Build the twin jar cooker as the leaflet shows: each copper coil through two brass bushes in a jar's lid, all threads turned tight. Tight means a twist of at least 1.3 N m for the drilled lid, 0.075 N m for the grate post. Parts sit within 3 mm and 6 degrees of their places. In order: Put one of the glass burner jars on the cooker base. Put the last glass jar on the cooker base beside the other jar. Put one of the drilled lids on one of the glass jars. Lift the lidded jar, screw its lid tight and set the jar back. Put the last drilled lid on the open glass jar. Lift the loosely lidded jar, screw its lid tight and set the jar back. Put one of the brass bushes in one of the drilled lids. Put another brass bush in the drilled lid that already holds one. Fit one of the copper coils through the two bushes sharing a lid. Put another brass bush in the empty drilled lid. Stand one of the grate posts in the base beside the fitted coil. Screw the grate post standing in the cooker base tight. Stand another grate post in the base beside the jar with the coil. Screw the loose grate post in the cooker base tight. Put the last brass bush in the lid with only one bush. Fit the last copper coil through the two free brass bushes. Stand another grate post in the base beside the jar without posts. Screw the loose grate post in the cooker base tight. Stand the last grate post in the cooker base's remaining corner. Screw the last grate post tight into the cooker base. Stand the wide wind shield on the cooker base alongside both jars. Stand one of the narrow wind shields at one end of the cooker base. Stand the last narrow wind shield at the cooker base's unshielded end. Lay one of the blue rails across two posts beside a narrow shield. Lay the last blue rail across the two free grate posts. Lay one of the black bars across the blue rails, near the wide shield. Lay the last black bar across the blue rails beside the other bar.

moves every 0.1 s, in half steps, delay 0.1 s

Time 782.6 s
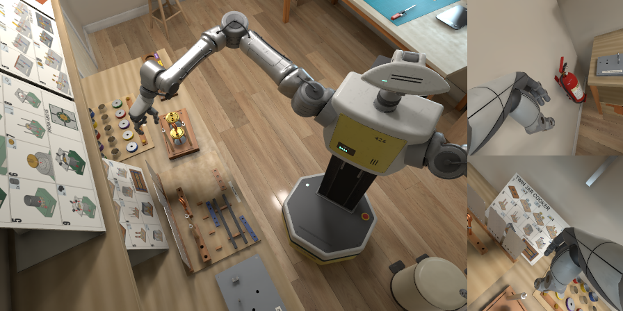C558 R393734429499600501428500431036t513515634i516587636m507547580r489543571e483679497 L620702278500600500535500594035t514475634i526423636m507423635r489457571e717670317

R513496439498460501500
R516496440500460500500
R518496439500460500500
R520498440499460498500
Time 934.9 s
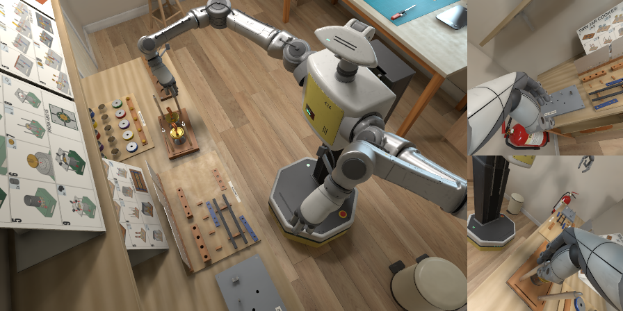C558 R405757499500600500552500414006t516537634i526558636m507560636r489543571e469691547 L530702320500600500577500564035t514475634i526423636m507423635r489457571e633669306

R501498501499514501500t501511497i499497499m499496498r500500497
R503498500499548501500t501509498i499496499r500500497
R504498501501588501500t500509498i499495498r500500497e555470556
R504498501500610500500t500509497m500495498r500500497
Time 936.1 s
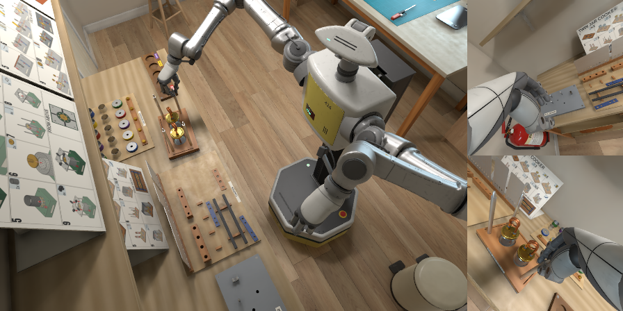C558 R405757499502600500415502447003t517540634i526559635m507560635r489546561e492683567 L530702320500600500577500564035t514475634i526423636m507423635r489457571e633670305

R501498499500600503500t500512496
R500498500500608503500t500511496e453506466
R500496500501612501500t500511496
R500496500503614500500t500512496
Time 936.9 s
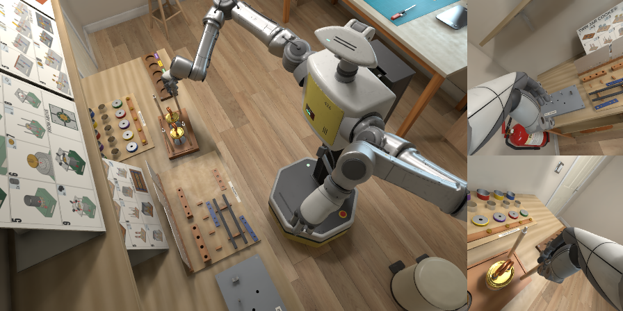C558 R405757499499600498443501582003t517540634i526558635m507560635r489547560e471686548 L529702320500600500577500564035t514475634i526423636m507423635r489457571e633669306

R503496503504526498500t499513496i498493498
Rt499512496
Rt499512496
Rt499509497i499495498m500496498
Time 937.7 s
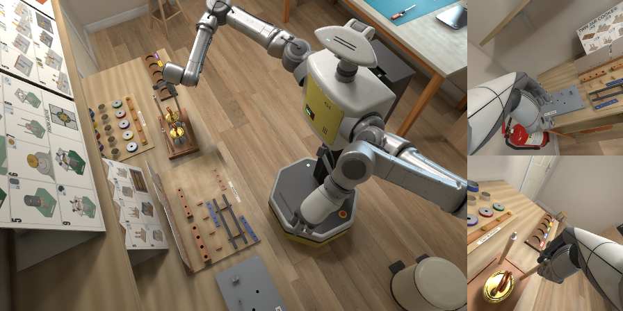C558 R405757499500600500457500590005t517539634i527559636m507560635r489547560e469686546 L529702320500600500577500564035t514475634i526423636m507423635r489457571e633669306

R503498503500398500500t500500499m500501500
R503498503500394500500t500498500i500503500m500504500e568490565
R501498501500394500500t499495500i500508499m500506500r500498503
R503498500497394500500t499494500i500509499r500499505
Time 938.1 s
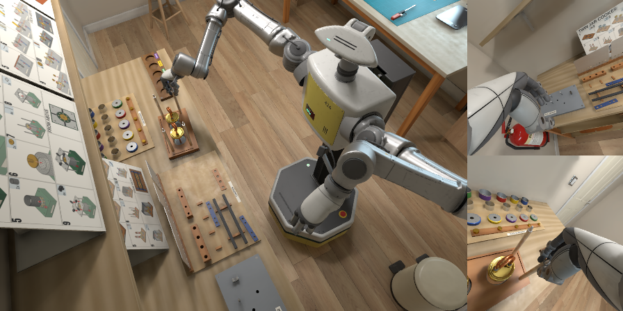C558 R405757499501600501407500538011t516536634i526562636m507563635r489547560e483685561 L530702320500600500577500564035t514475634i526423636m507423635r489457571e633669306

R503498500497394500500t500497500i500505500r500499506
R503496503497396500500t500501500i500500501r500499506
R501496501497404503500m500501500r500499505
R500496503497412503500r500499504
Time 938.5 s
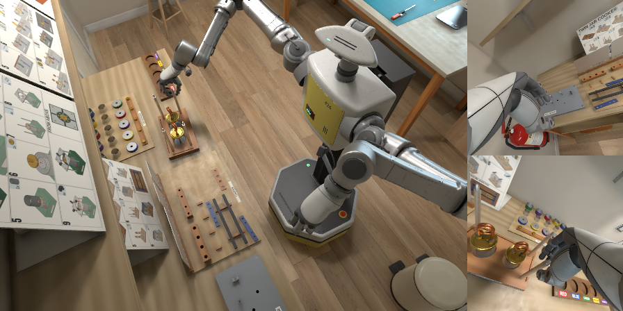C558 R405757499501600501406502466019t516533634i526569636m507567635r489545568e492683567 L530702320500600500577500564035t514475634i526423636m507423635r489457571e633670305

R500498503499418501500r500499502
R499496501499420499500
R500496500499422499500e466498475
R501496499499414499500
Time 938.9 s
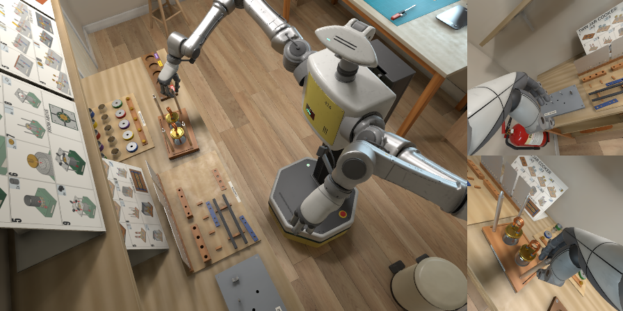C558 R405758500500600501434501425018t516534634i526568636m507568635r489544571e491683566 L530702320500600500577500564035t514475634i526423636m507423635r489457571e633670305

R501494496500406500500
R501496496499398499500
R501496496499394499500e422528434
R503496497499394499500
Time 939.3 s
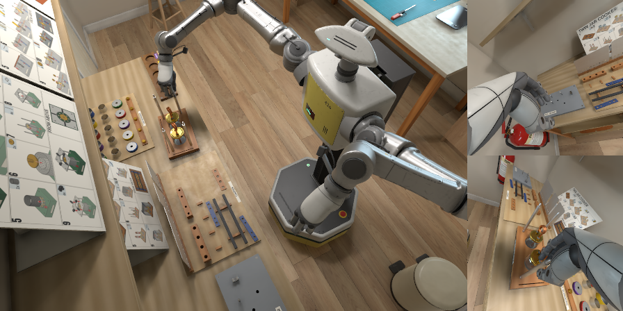C558 R405757500499600501501501400018t516534634i526568636m507568635r489544571e477687556 L530702320500600500577500564035t514475634i526423636m507423635r489457571e633669306

R503496497499394499500
R503498497500424497500
R503498497500464497500
R503496500501490499500
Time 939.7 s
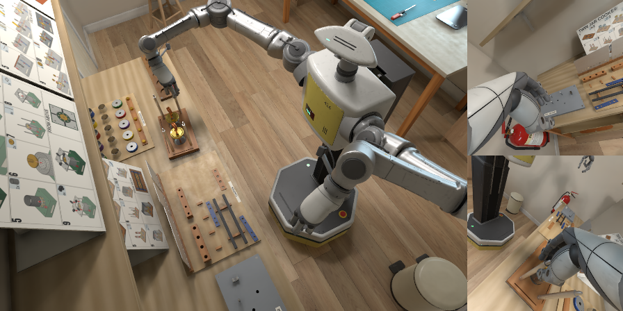C558 R405757499500600499558500418018t516534634i526568636m507568635r489544571e467691545 L529702320500600500577500564035t514475634i526423636m507423635r489457571e633669306

hold
R503498500i500498499
R501498499500502500500t500503500i500494499m500497500
R501498499500506500500t501504501i500494500m500496501
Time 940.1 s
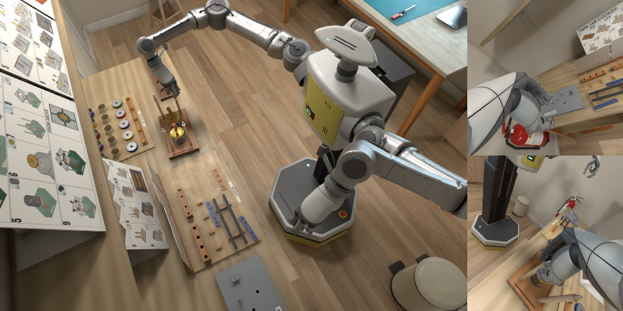C558 R405757499500600500559500420017t516534634i526566635m507568635r489544571e467691545 L530702320500600500577500564035t514475634i526423636m507423635r489457571e633670306

R501498499500508500500m500496500
R503498500500508500500t501504500i500495500m500495500
R503498500500506500500t501504500i500494500m500495500e500494497
R503498500500506500500t500501500i500494500m500495500
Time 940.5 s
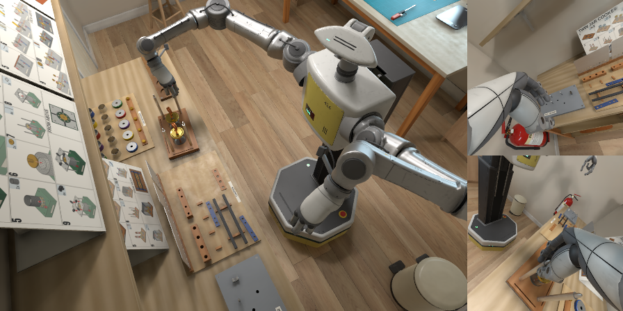C558 R405757499500600500555500417007t516538635i526560636m507562635r489544571e468691545 L530702320500600500577500564035t514475634i526423636m507423635r489457571e633669306

R503498500500506500500t500504499i499499499m500499499
R503498500500508500500t501510497i498497498m500497498r500500499
R503498500500508500500t502515495i498495497m499495497r500500497
R503498500499508501500t502516494i498493497m499494497r500500497
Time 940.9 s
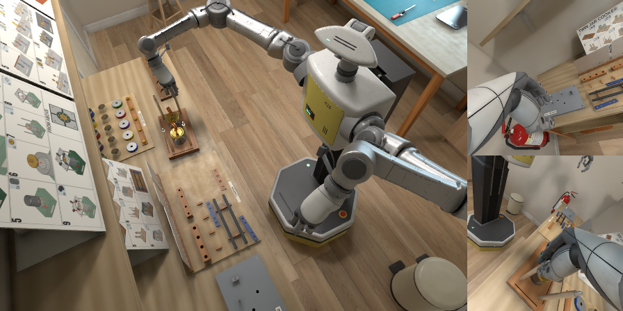C558 R405757499500600500551500414005t517539635i526558636m507561635r489544570e469690546 L529702320500600500577500564035t514475634i526423636m507423635r489457571e633669306

R503496500500538503500t502516495m500493497r500500497
R503496500501578501500t501512496i499494498m500495498r500500497
R503496500500606500500t501511497m500496498r500500497e568470565
R503498503499612502500t501512496m500495498r500501497
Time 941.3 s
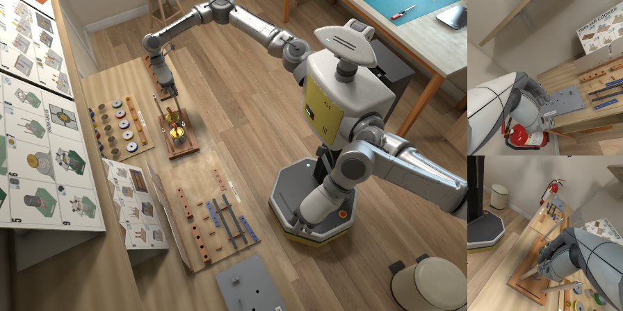C558 R405757499500600501517501401003t517540634i526558635m507560635r489544566e477686555 L529702320500600500577500564035t514475634i526423636m507423635r489457571e633669306

R504498501499606501500t501514495i498493497m500494497r500501497
R503498500499594501500t501514495m499493497r500501497
R501498501500586503500t501514495r500501497
R503496500499580504500t501514496
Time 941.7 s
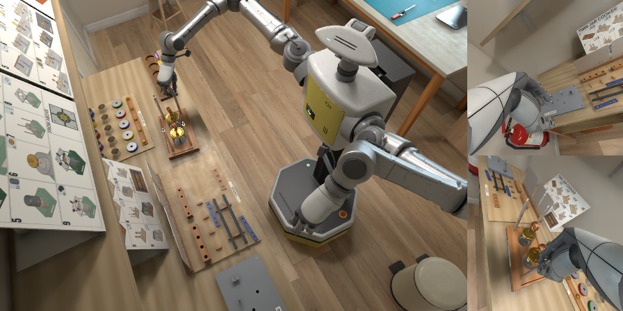C558 R405757499502600501454502411003t517540634i526558635m507561635r489545563e487683563 L530702320500600500577500564035t514475634i526423636m507423635r489457571e633670305

R503496500499578504500t501514495r500501499
R501496499499580501500t501514495r500501499
R501498499499586501500t501514495
R501496499500594503500t501514495e479504487
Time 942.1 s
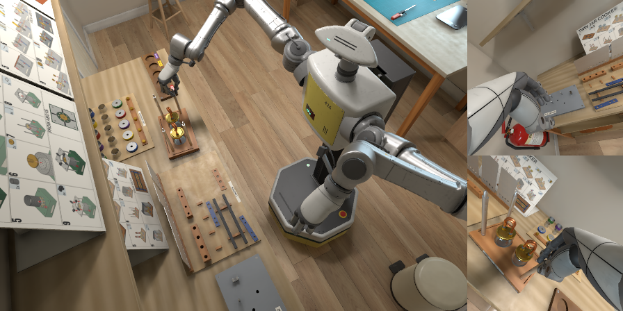C558 R405757499502600501410502456002t517541634i527559635m506559635r489546560e492683567 L530702320500600500577500564035t514475634i526423636m507423635r489457571e633670305

R500496500500602503500t501514495
R499496499500610503500t501514495
R500496500501614501500t501514495e428506442
R499496501503616500500t501514495
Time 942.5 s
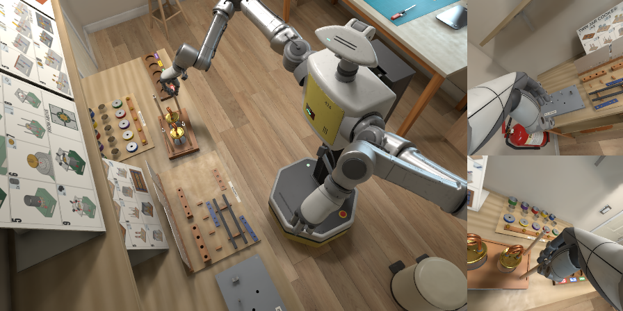C558 R405757499501600499402501518002t517541634i527558635m506559635r489546560e486684563 L530702320500600500577500564035t514475634i526423636m507423635r489457571e633670305

R499496501503616500500t501514495
R500496503503614500500t501514495e425504415
R501496501504582498500t501515495
R503496503503540497500t501515495
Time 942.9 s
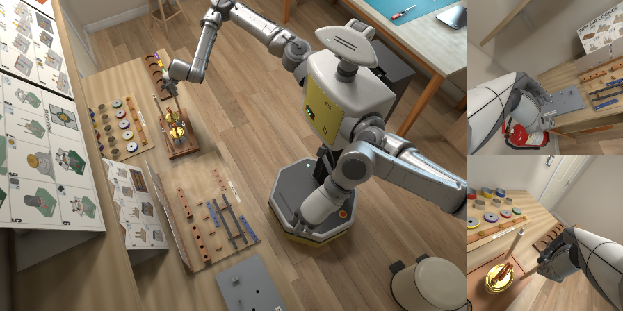C558 R405757499499600499445501583002t517540634i527558635m506558635r489546560e472685549 L530702320500600500577500564035t514475634i526423636m507423635r489457571e633669305

Rt501515495
Rt501514495
Rt501514495
R502496504501498499500t501512496i498495498m500497498r500500501
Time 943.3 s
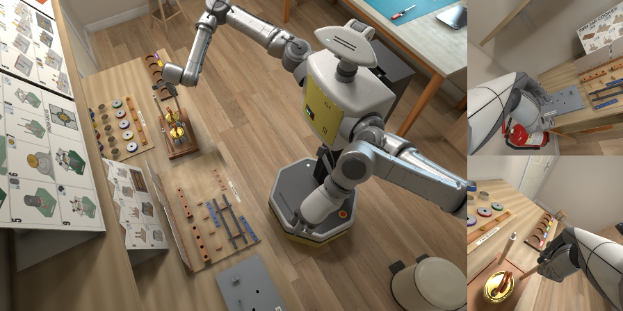C558 R405757499500600500460500592002t517540634i527558635m506559635r489546560e468685544 L530702320500600500577500564035t514475634i526423636m507423635r489457571e633669306

R502496504500494500500t500503498i499502499m501503499r500499505
R502496504500466500500t499495499i500508500m501508500r500497508
R502496504500428500500t499494500i501509500m501508501r500499506
R504498504499404499500t499494501i499507501m500506502r500499506
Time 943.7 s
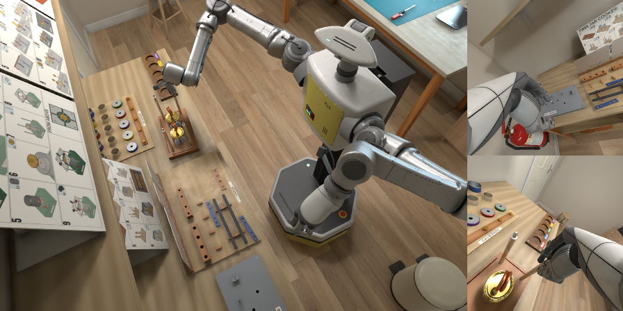C558 R405757499500600500446500584011t516537634i526563635m507564634r489544567e472685549 L529702320500600500577500564035t514475634i526423636m507423635r489457571e633669306

R504500504499396499500m500502501
R503498503500392500500t500499500
R503498500500392500500
R503498500497394500500
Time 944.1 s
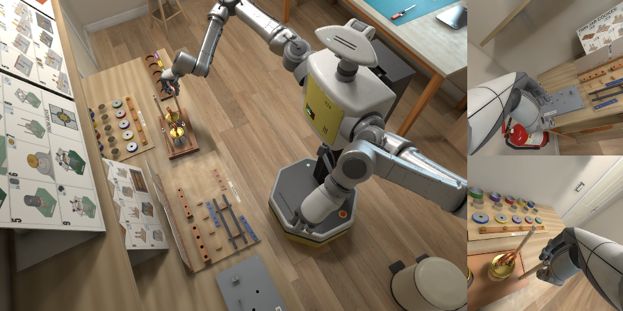C558 R405757499501600501404500527019t516533634i525568636m507568636r489544571e485685562 L530702320500600500577500564035t514475634i526423636m507423635r489457571e633670305

R501498501497394500500
R502498504497400500500
R500496503497410500500e514484505
R500496503497418500500
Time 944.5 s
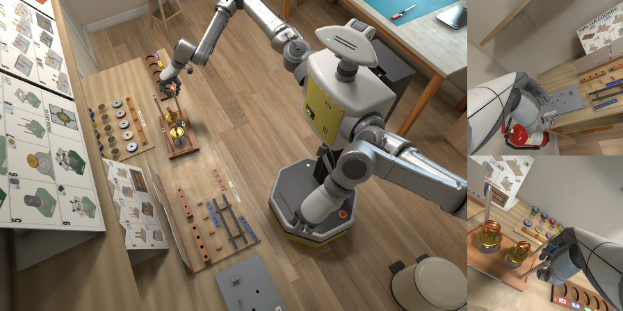C558 R405757499501600502407501464019t516533634i525568636m507568636r489544571e492683566 L530702320500600500577500564035t514475634i526423636m507423635r489457571e633670305

R500494500497420500500
R500498500497422500500
R501496499499418499500
R501496499499406499500e445524465
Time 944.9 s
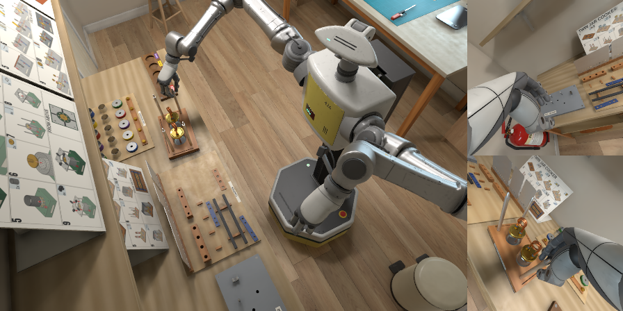C558 R405757500500600501440501420019t516533634i525568636m507568636r489544571e490682565 L530702320500600500577500564035t514475634i526423636m507423635r489457571e633670305

R501494496499398499500
R501496496497394497500
R501496496497394497500
R503498497499394499500e423530421
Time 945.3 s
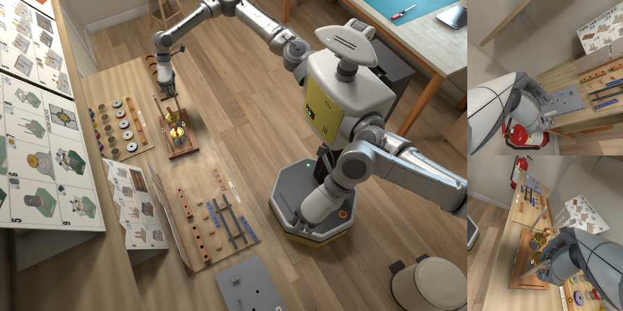C558 R405757500499600501514501401019t516533634i525568636m507568636r489544571e475689553 L529702320500600500577500564035t514475634i526423636m507423635r489457571e633669306

R503498497500412497500
R503496497501452499500
R503496497501484499500
hold
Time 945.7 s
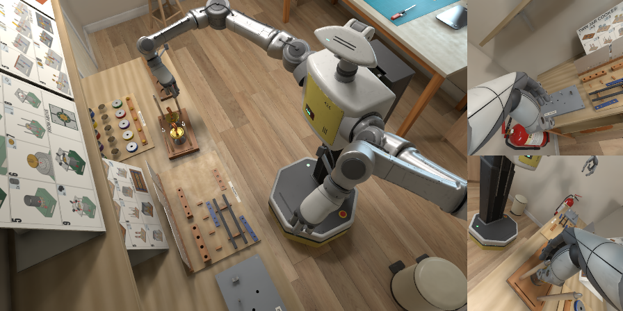C558 R405757499499600500559500419019t516533634i525568636m507568636r489544571e467691545 L529702320500600500577500564035t514475634i526423636m507423635r489457571e633669306

hold
R503498500500502500500t500503500i501496500m500496500
R503498497500506500500t501505500i501495500m500494500
R503498497500508500500i500494500m500494500
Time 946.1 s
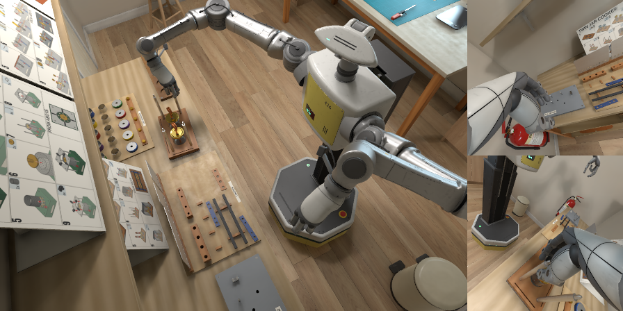C558 R405757499500600500559500419017t516534634i525567636m507567636r489544571e467691545 L530702320500600500577500564035t514475634i526423636m507423635r489457571e633669306

R503498500500508500500t501504500i500494499m500494499
R503498500500506500500t500499500i500494500m500494500
R503498500500506500500i500495500m500497500
R503498500499508501500i500495500m500500499
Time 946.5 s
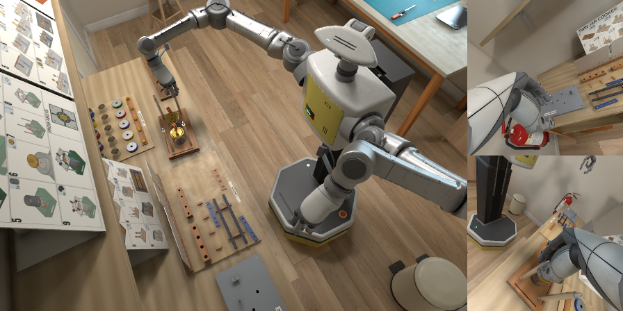C558 R405757499500600500554500416007t516536635i526559636m507559636r489544571e468691546 L530702320500600500577500564035t514475634i526423636m507423635r489457571e633669306

R501498501499508501500t501508498i499499499m500497498
R501498501500508500500t502514496i498498498m500495497r500500497
R501498501500514500500t501512497
R503498500500548500500t501510497i499496498r500500497
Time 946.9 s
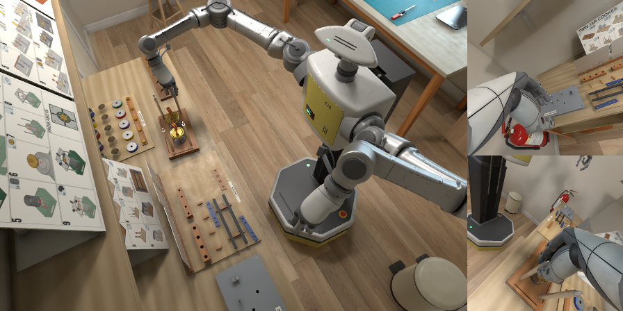C558 R405757499500600500549500413005t517538634i525559635m507559635r489544569e469691547 L530702320500600500577500564035t514475634i526423636m507423635r489457571e633669306

R504498501500588500500t501509497i499495498r500500497e558474559
R504498501499610501500t501510497i499494498m499494498r500500497
R503498503499612501500t501511497r500500497
R504498501499602501500t501513496i498493497m499493497r500501497
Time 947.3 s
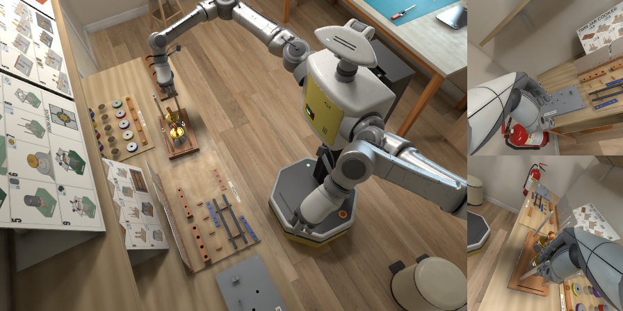C558 R405757499501600501490501400004t517539634i526559635m507559635r489544565e482685560 L530702320500600500577500564035t514475634i526423636m507423635r489457571e633669306

R503498500499590501500t501513496r500501497
R503498500500582503500t501512496r500501497
R503498500500580503500t500512496r500501498
R504498498499578504500t500512496
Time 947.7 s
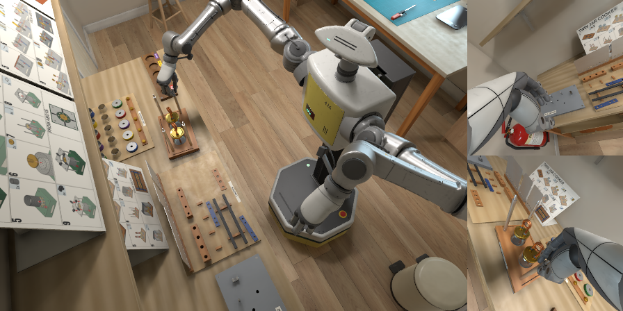C558 R405757499501600501433502426003t517539634i525559635m506558635r489545561e491683566 L530702320500600500577500564035t514475634i526423636m507423635r489457571e633670305

R504498498497582503500t500512496r500502499
R504498498499592501500t500512496r500501499
R501498499501602501500t500512496e471506482
R501498499501608501500t500512496
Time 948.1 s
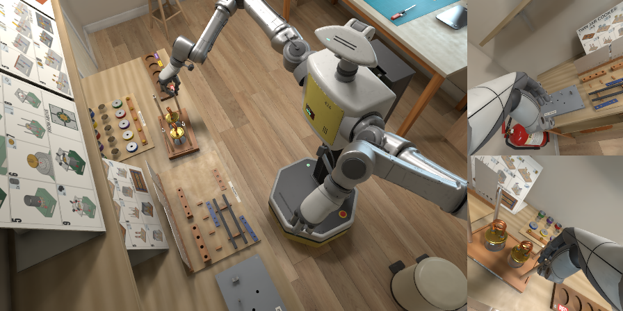C558 R405757499502600500405501469003t517540634i525559635m506559635r489547560e492684567 L529702320500600500577500564035t514475634i526423636m507423635r489457571e633670305

R501496499501612501500t500512496
R501496499501616501500t500512496e425506437
R501496499504616501500t499512496
R503496500506616500500t499512496
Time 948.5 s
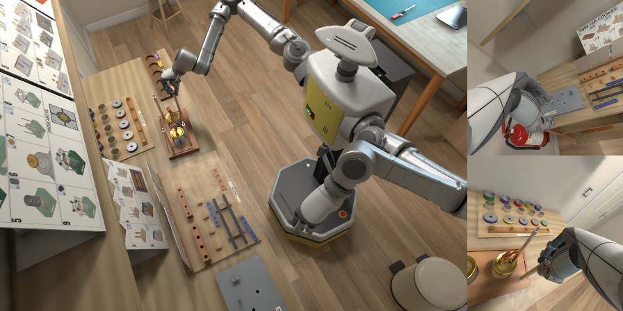C558 R405757499500600498416501554003t517539634i525559635m506558635r489547560e477685555 L530702320500600500577500564035t514475634i526423636m507423635r489457571e633670305

R503496500504604498500t499512496
R503496500504566498500t499512496
Rt499512496
Rt499512496
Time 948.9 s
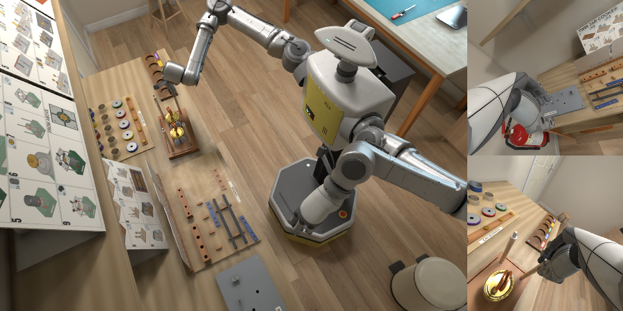C558 R405757499500600499460501592003t517539634i525559635m506559635r489547560e469687545 L529702320500600500577500564035t514475634i526423636m507423635r489457571e633670305

Rt498507498i499494498m500495498
Rt499505499i499496499m500497499
R503496500500496500500t500502500i500499500m500499500
R503496500500486500500t500500499i500501500m500500499
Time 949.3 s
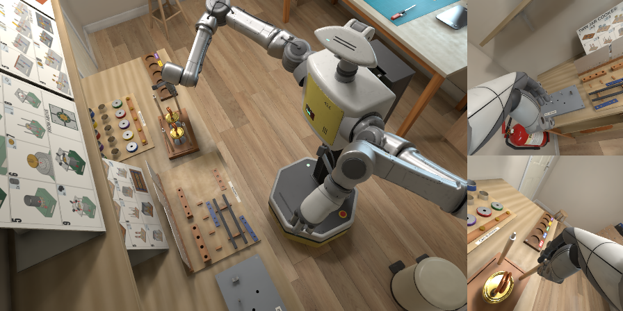C558 R405757499500600500460500592004t517539634i526559635m506559635r489547560e468687545 L530702320500600500577500564035t514475634i526423636m507423635r489457571e633670306

R501498501500452500500t500500499m500501499e525492530
R501498501499416501500t500499499i499500499
R503496503499398501500t500499500i499501499m500501500
R503498503499394501500t500497500i500504500m500503500
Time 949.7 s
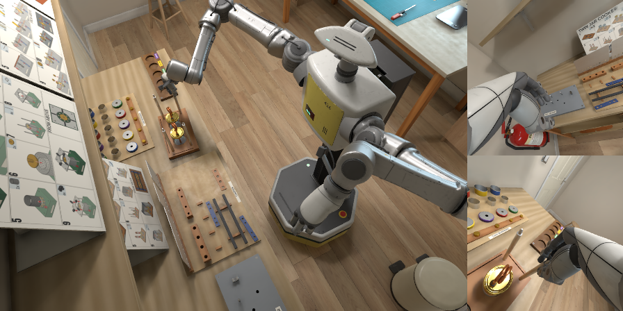C558 R405757499501600500427500568007t516537633i525561635m506561635r489547560e477686554 L530702320500600500577500564035t514475634i526423636m507423635r489457571e633669306

R503498500497394500500t499495500i500507500m500508500r500498504
R503498500497394500500r500497507
R503498503497396500500t500498500i500503500m500504500r500497507
R503498503499398501500t500501500r500499506
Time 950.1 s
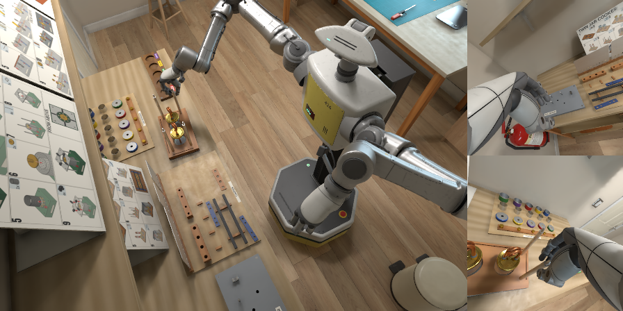C558 R405757499501600501400501501019t516533634i525568635m506568635r489544566e489684565 L530702320500600500577500564035t514475634i526423636m507423635r489457571e633670305

R501496501496406502500r500500504
R500496503496414502500
R500496503497418500500e492488491
R501496501500420500500r500500501
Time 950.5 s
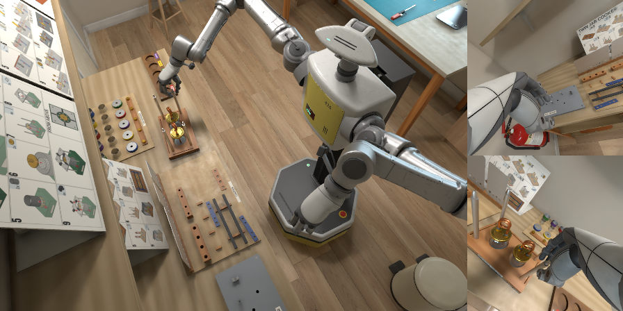C558 R405757499500600501420501440018t516534634i525568635m506568635r489543570e492683566 L530702320500600500577500564035t514475634i526423636m507423635r489457571e633670305

R500494497499418499500
R501498499499412499500
R503496497499404499500
R503496497499400499500
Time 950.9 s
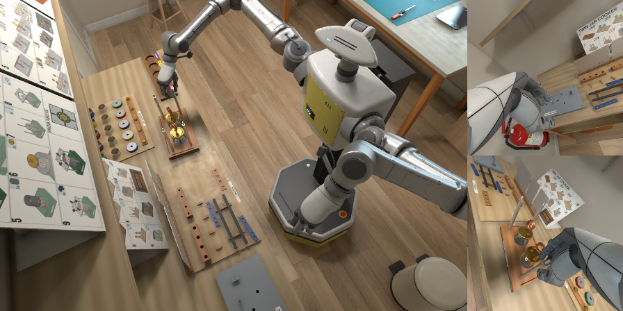C558 R405757500499600501468501405018t516534634i525568635m506568635r489543571e484684561 L530702320500600500577500564035t514475634i526423636m507423635r489457571e633670305

R501496496497396497500e422528434
R503498497500394497500
R503496497500396497500
R504498498501428496500
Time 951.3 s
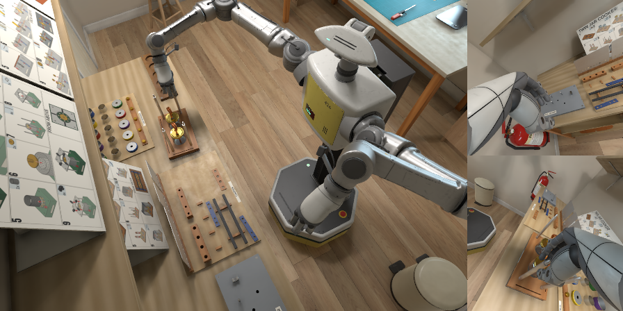C558 R405757499498600500531500405018t516534634i525568635m506568635r489543571e473688552 L529702320500600500577500564035t514475634i526423636m507423635r489457571e633669306

R504498498501468496500
R504498498501492499500
hold
Rt500499500
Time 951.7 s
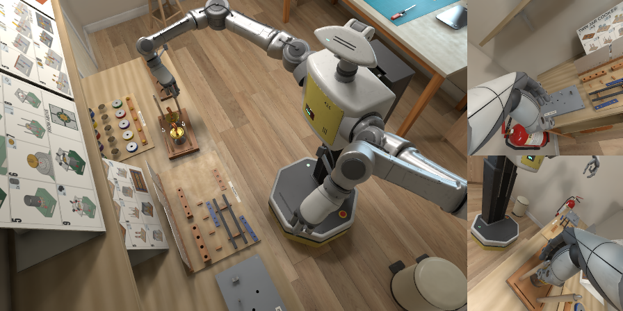C558 R405757499500600500560500420018t516534634i525568635m506568635r489543571e467691544 L530702320500600500577500564035t514475634i526423636m507423635r489457571e633669306

R501498501500502500500t500502500i500497500m500496500
R501498501500506500500i500496500
R503498500500508500500t500503501i500496500m500495500
R503496500500508500500t500502501i500496500m500495500
